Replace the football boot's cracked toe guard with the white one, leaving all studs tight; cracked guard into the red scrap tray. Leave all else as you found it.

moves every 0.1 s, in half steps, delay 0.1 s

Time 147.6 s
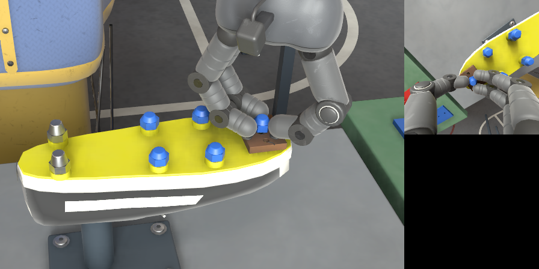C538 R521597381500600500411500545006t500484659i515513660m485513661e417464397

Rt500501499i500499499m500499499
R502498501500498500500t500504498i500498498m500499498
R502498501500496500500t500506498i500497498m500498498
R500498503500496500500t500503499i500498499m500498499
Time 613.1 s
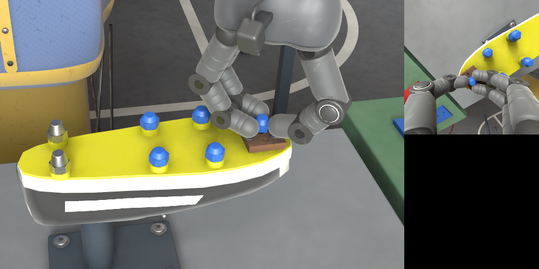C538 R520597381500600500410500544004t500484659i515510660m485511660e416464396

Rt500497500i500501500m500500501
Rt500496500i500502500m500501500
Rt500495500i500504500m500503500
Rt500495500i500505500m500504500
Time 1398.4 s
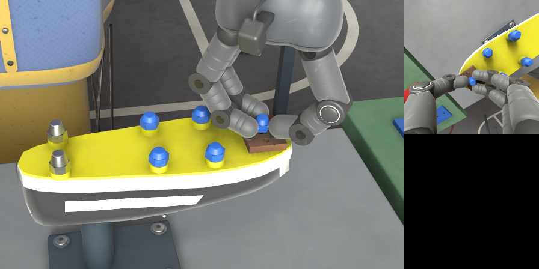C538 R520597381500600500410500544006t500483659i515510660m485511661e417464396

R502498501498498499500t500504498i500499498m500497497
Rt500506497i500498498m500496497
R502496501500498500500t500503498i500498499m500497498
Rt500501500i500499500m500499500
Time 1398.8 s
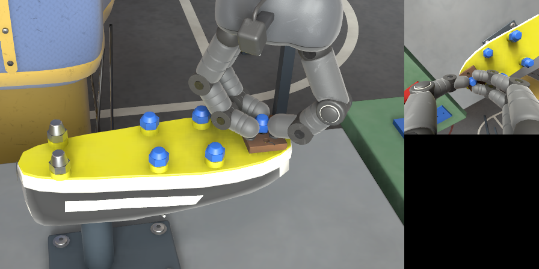C538 R520597381500600499410500544004t500485658i515510660m485511660e417464396

R499496502500498500500t500498501i500501501m500501501
Rt500496500i500502500m500502500
Rt500495500i500504500m500503500
Rt500495500i500505500m500505500
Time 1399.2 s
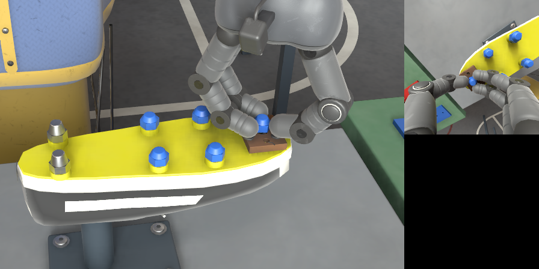C538 R520597381500600499409500542010t500481658i515512660m485513661e417463396

Rt500496500i500509500m500509499
Rt500498500i500507500m500509499
R500498503m500504499
hold
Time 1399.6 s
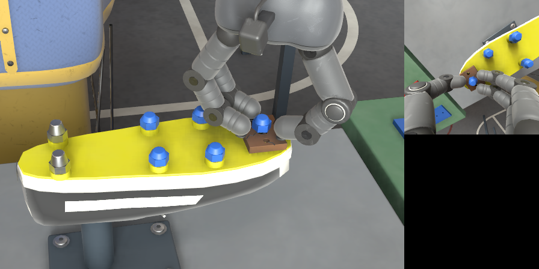C538 R521597380500600499409500543022t500477658i515521660m485522660e417463396

Rm500499500
Rm500499500
R500500503500502500500
R500500503500504500500t500505500i500496500m500496500
R500500503500504500500i500495500m500495500
Ri500495500m500495500
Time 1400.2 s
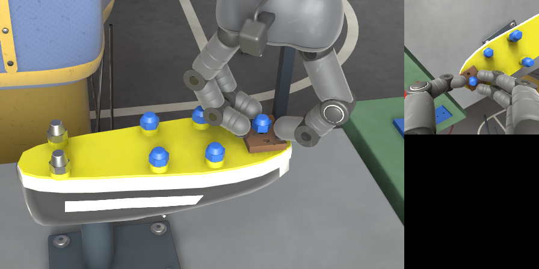C538 R521597381500600500410500544017t500480658i515519660m485519660e417464396

Rt500503500i500495500m500495500
Rt500503500i500495500m500495500
Rt500503500i500495500m500495500
Rt500504500i500495500m500495500
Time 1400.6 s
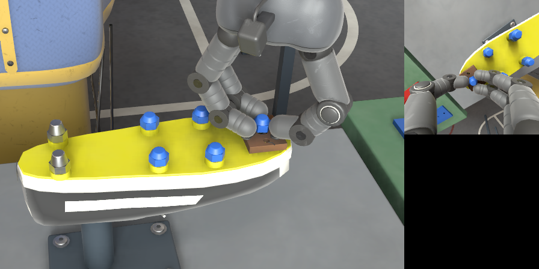C538 R521597381500600500410500545007t500484659i515513660m485513660e417464396

Rt500499500i500500499m500495500
Ri500501500m500495500
R502498501500498500500t500502499i500498499m500499499
R502498501t500505498i500496499m500498498
R502500501500496500500t500504498
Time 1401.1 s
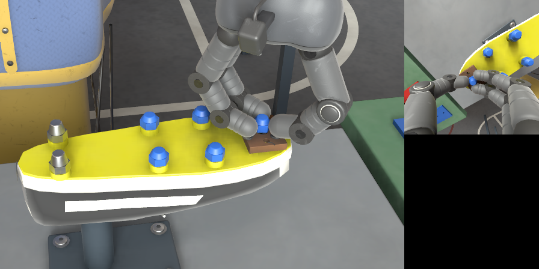C538 R521597381500600500410500544005t500484659i515512660m485511661e417464396

Rt500500499i500499500m500499500
R499498502t500497501i500502500m500500501
Rt500496501i500504500m500502501
Rt500495500i500505500m500503500
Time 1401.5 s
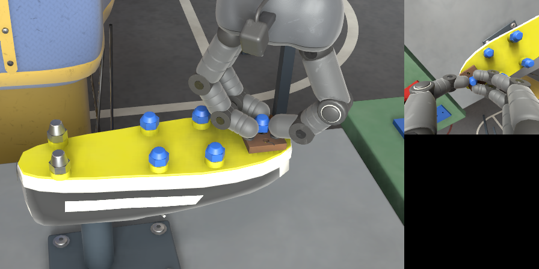C538 R521597381500600500409500542006t500483659i515512660m485511661e417464396

Rt500495500i500505500m500505500
Rt500494500i500506500m500511500
Rt500496500m500511500
Rm500509500
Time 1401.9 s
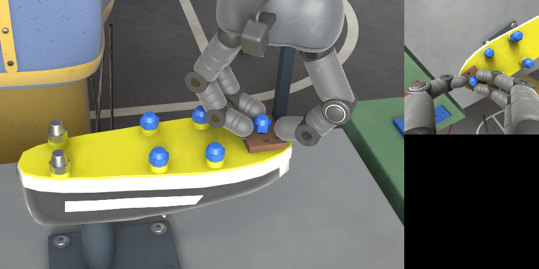C538 R521597381500600500409500542019t500477659i515519660m485518660e417464396

R500498503m500505499
Rt500501500
Rt500502500m500498500
R500498503500502500500m500496501
R499496502500504500500t500505500i500495500m500497501
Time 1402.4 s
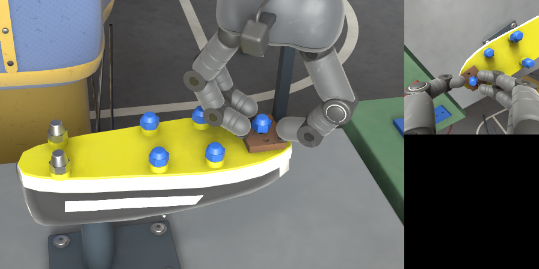C538 R521597381500600500409500542024t500477659i515520660m485525660e417464396

R499496502500504500500m500495500e502498501
Rt500504500i500495500m500495500
Rt500503500i500495500m500495500
Rt500503500i500495500m500495500
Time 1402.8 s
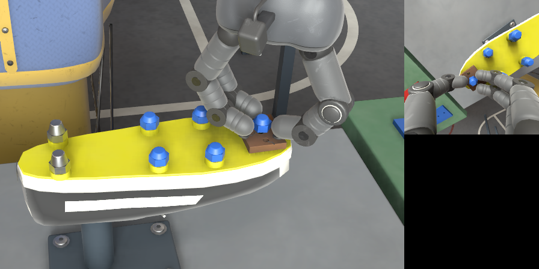C538 R521597381500600500410500544014t500481659i515516660m485519660e417463397

Rt500503500i500495500m500495500
Rt500504500i500494500m500495500
Rt500501500i500500499m500495500
Rt500499499i500501499m500494499
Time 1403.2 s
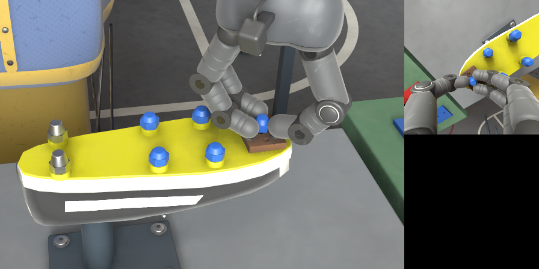C538 R521597381500600500410500544005t500485659i515511661m485513661e417463397

R500498503500498500500m500494499
Rt500502499i500497499m500499499
R500498503500498500500i500497499
R499498502500498500500t500501500i500499500
Rt500499500i500502500m500501500
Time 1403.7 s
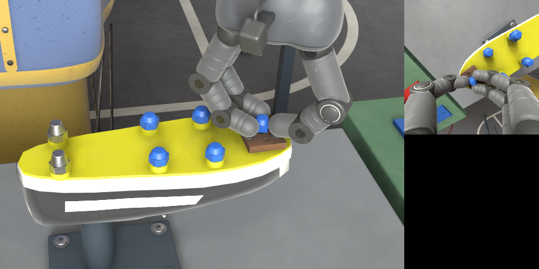C538 R521597381500600500410500543005t500484659i515511660m485511661e417463397

Rt500497500i500503500m500502500
Rt500496500i500504500m500504500
Rt500495500i500505500m500505500
Rt500496500i500507500m500509500
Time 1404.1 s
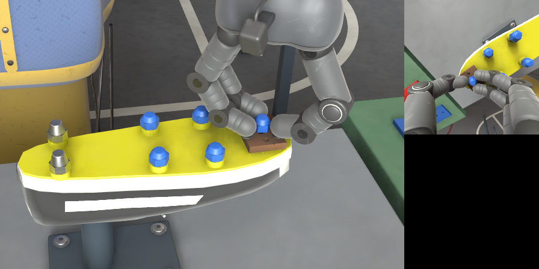C538 R521597381500600500410500543011t500481659i515514660m485514661e417463397

Rm500506500
R500498503
hold
hold
R502498501498502499500
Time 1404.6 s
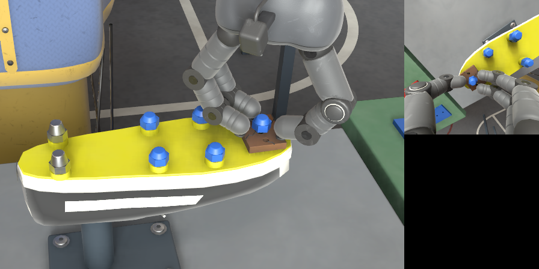C538 R521597381500600500410500543021t500478659i515521660m485521661e417463397

Rt500506500i500496500m500495500
R500500503500502500500i500495500m500494500
Rt500506500i500495500
Rt500504500i500495500m500494500
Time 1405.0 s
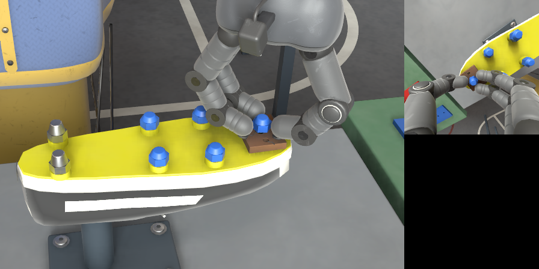C538 R521597381500600500410500544010t500483659i515516660m485516660e417463396

R499498502t500503500i500495500m500494500
Rt500498500i500495500m500494500
Ri500500499m500494500
Rt500501499i500499499m500499499
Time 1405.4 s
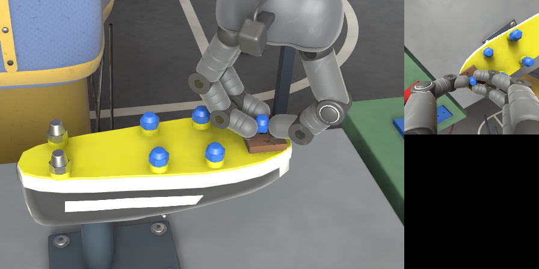C538 R521597381500600500410500544006t500483659i515512661m485511661e417463396

Rt500504498i500498498m500498498
R502498501500498500500t500506497i500496498m500497497
Rt500503498i500497499m500497498
R500498503500498500500t500502499i500498500m500498499
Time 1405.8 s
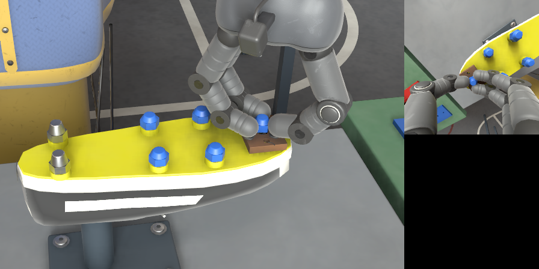C538 R521597381500600500410500543004t500485658i515512659m485511660e417463396

Rt500501500i500499500m500499500
Rt500499500i500501500m500501500
Rt500497500i500503500m500503500
Rt500496500i500504500m500504500
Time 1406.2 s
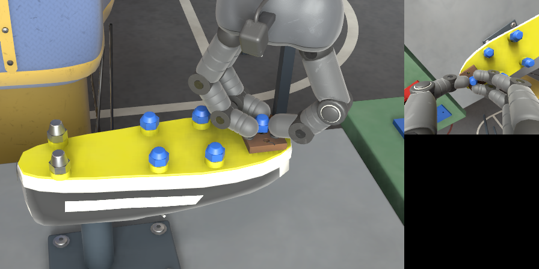C538 R521597381500600500410500543007t500484658i515513660m485512660e417463396

Rt500495500i500505500m500505500
R499498502t500496500i500507500m500509500
Ri500505500m500506500
hold
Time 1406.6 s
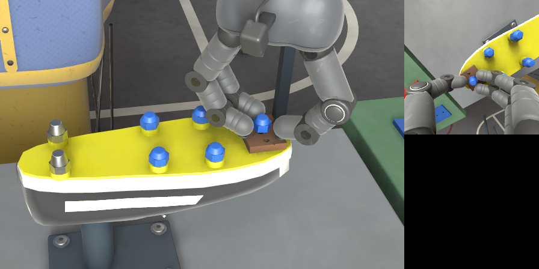C538 R521597381500600500410500543017t500479658i515519660m485519660e417463396

hold
hold
R499498502500502500500
R499496502500504500500t500505500i500496500m500495500
Rt500506500i500495500
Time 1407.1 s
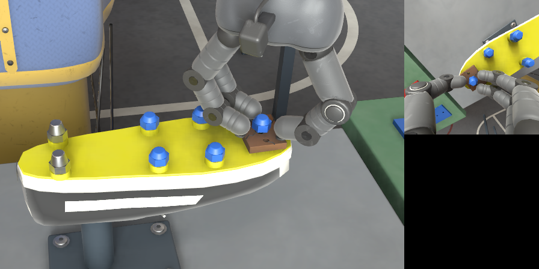C538 R521597381500600500410500543020t500478658i515521660m485520660e417463396

Rm500495500
Rt500504500i500495500m500495499
Ri500495500m500495500
Rt500497500i500495500m500495500
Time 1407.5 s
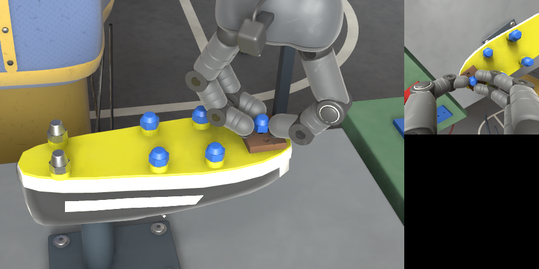C538 R521597381500600500410500544009t500484658i515515660m485515660e416463396

Rt500497500i500495500m500495500
Ri500500499m500494500
Rt500502499i500500499m500499499
R502498501500498500500t500505498i500499499m500498498
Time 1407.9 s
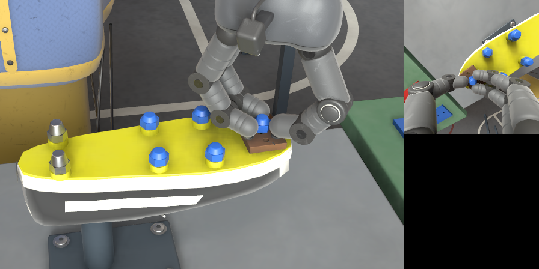C538 R520597381500600500410500544007t500482659i515511660m485511661e416463396

Rt500506498i500497499m500497497
R500498500499498502500t500503499i500498499m500498498
Rt500499500i500499500m500499500
R499498502498498499500t500497500i500501500m500501500
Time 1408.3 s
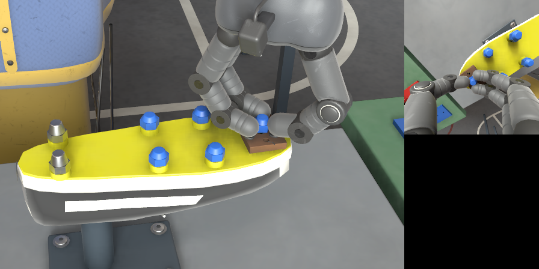C538 R521597381500600500410500543004t500485658i515511659m485511660e417463397

Rt500496500i500503500m500502500
R500498500500500500500t500495500i500504500m500504500
Rt500495500i500505500m500505500
Ri500507500m500510500
